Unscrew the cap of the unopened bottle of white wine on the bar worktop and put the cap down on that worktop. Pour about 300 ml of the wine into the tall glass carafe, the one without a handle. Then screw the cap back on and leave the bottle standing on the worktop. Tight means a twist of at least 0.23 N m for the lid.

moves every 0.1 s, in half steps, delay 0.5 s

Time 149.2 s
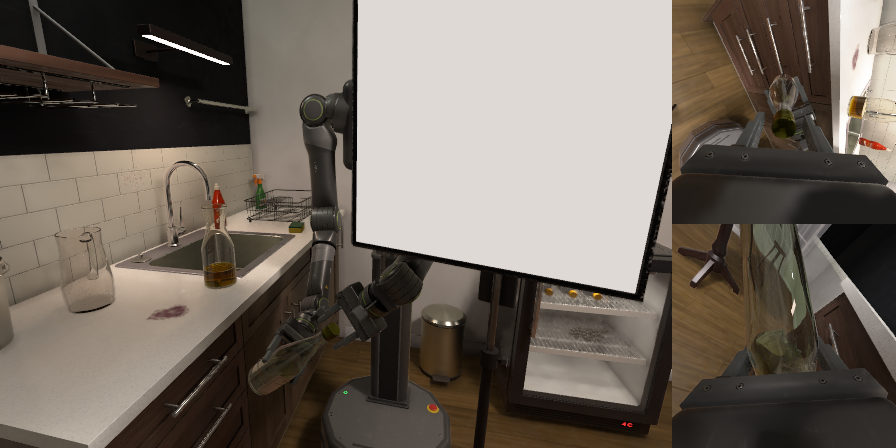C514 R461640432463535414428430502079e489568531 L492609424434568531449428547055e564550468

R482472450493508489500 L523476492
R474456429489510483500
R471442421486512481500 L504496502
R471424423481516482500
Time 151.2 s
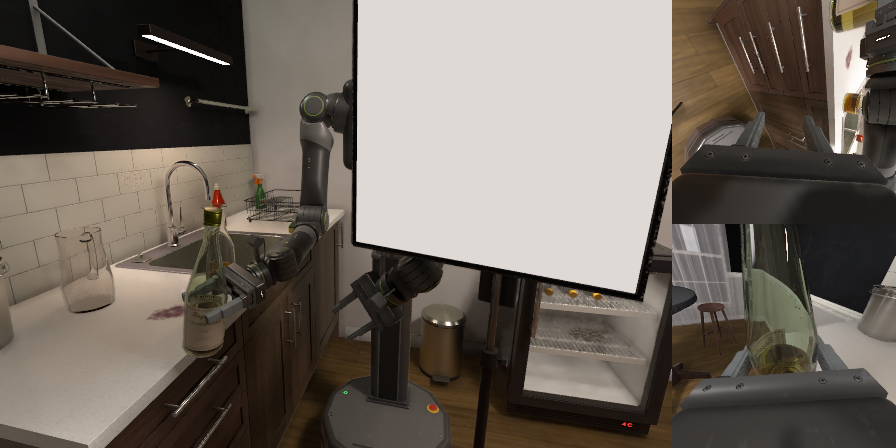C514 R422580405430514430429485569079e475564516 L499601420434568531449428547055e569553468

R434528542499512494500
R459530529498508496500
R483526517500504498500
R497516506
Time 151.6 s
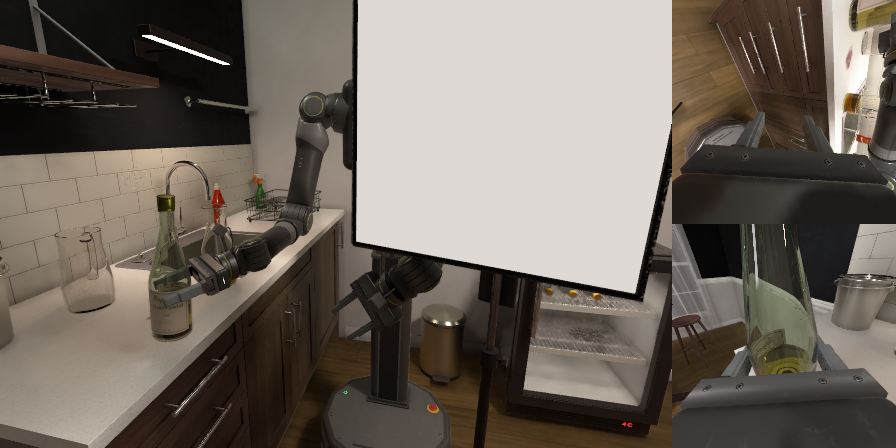C514 R400579415421518441439496579079e461563519 L499601420434568531449428547055e569553468

R504508502500500500531
R504500502
R504500504
hold
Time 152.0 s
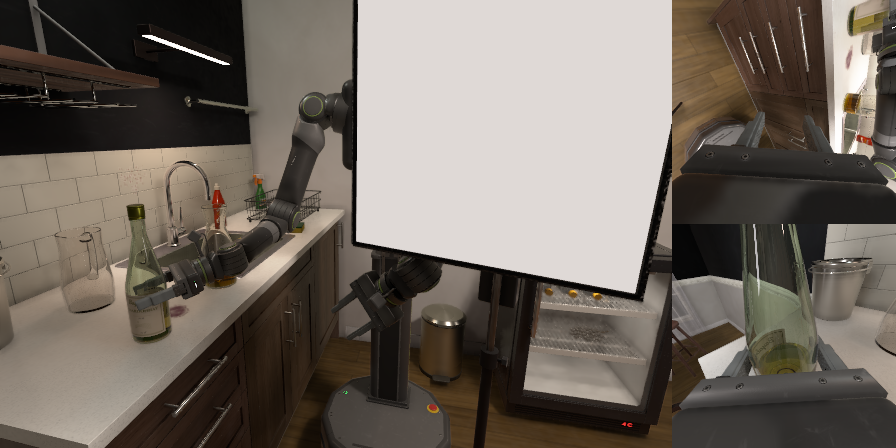C514 R386587422418521447446500584079e455562520 L499601420434568531449428547055e570553468

hold
hold
hold
hold
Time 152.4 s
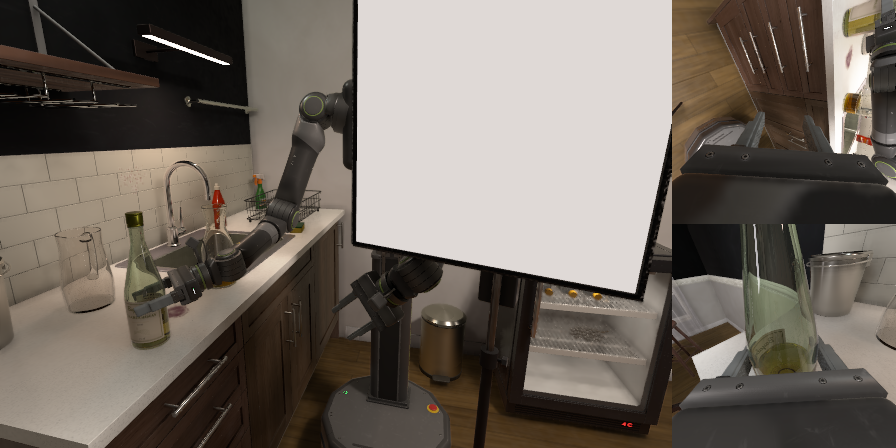C514 R386589422418521447446500584087e455561520 L500601420434568531449428547055e570553468

hold
R513494509
R525492516
R540488526
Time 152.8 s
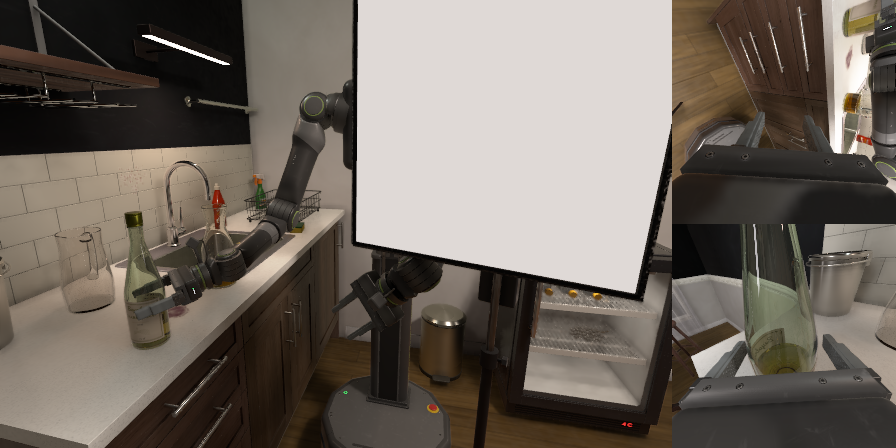C514 R386589423418521447446500584110e455561520 L499601420434568531449428547055e569553468

R553482533
R563480540
R569482542
R565482542
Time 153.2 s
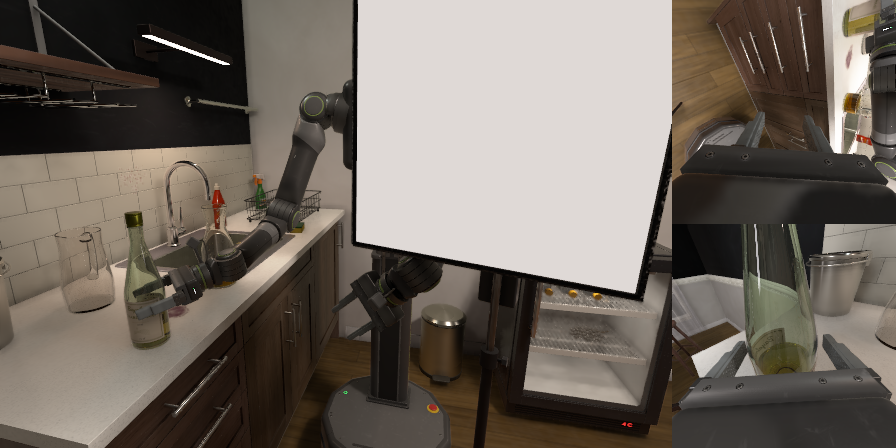C514 R388589424418521447446500584110e457562522 L499601420434568531449428547055e569553468

R557482537
R544486528
R529490519
hold
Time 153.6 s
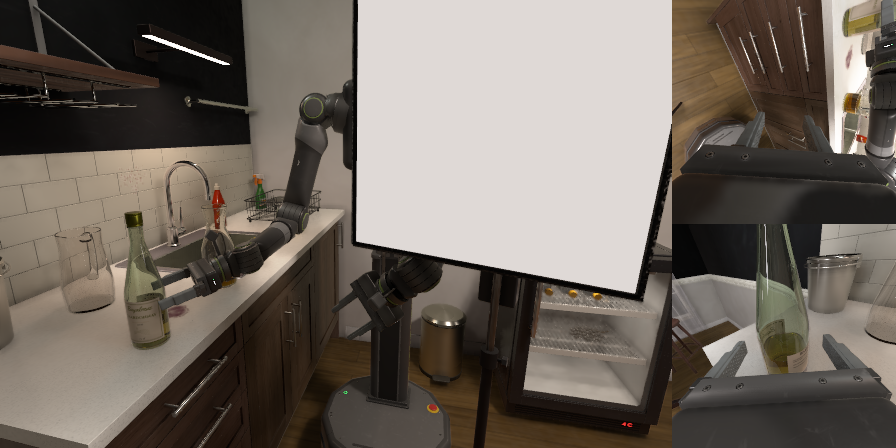C514 R399586431418521447446500584110e466567532 L499600420434568532449428547055e569553468

R504498502
hold
hold
hold
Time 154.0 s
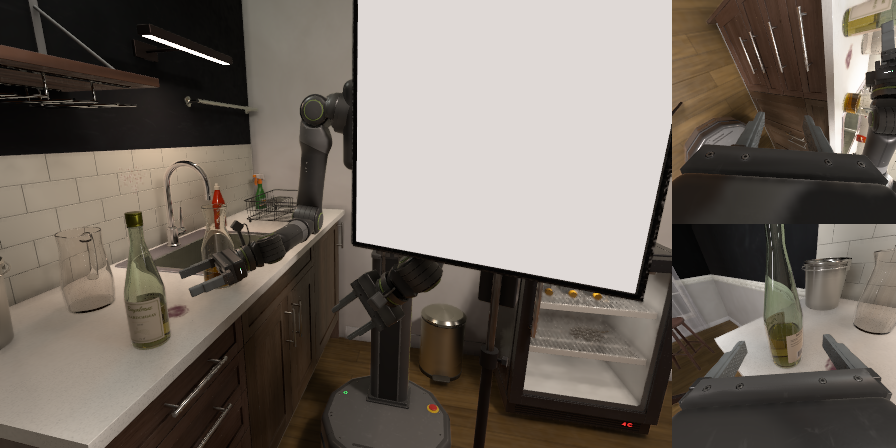C514 R410583438418521447446500584110e475569538 L500600420434568531449428547055e569553468

hold
hold
hold
hold
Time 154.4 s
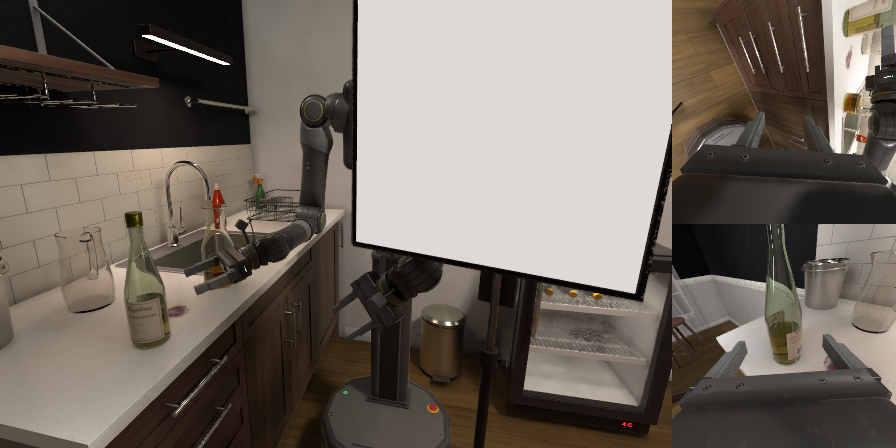C514 R411583438418521447446499584110e476569538 L499601420434568531449428547055e569553468

hold
hold
hold
hold
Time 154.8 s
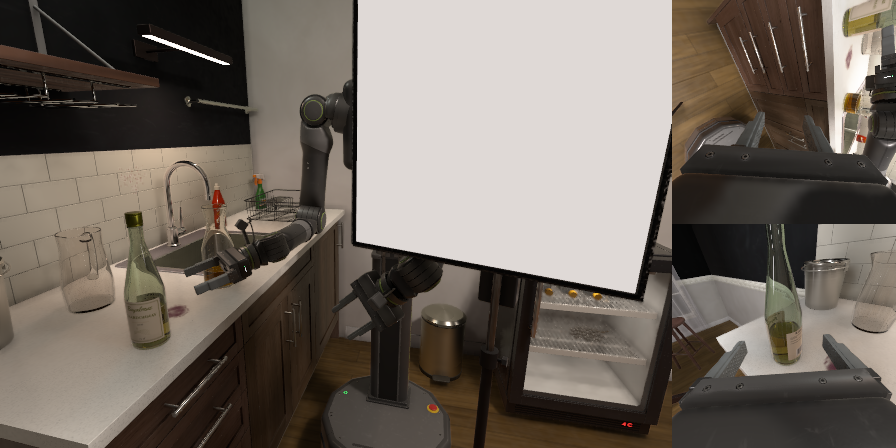C514 R411583438418521447446500584110e476569538 L500600420434568531449428547055e569553468

hold
hold
hold
hold
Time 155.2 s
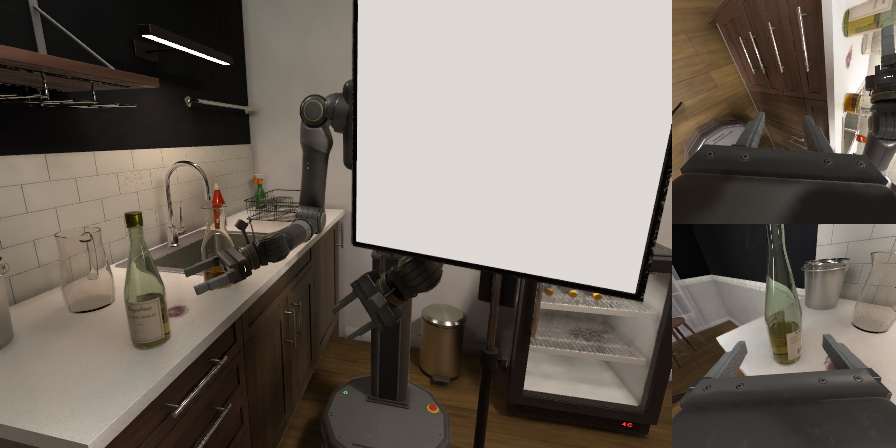C514 R411583438418521447446500584110e476569538 L500600420434568531449428547055e569553468

hold
hold
hold
hold
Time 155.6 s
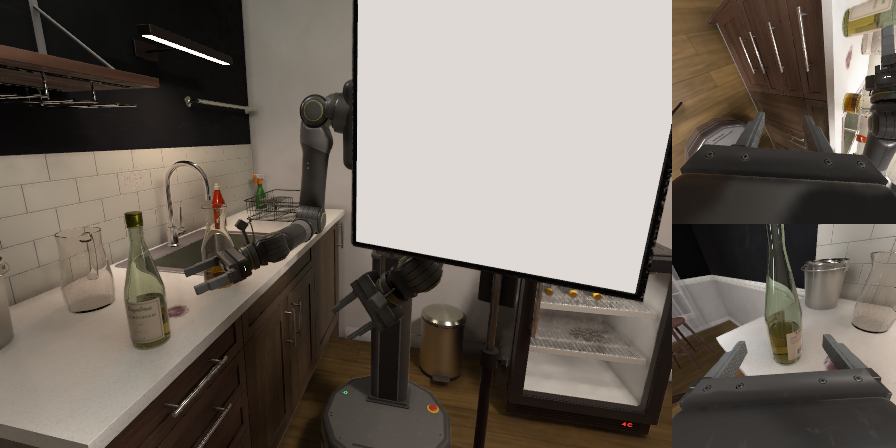C514 R411583438418521447446500584110e476569538 L500600420434568531449428547055e569553468

done
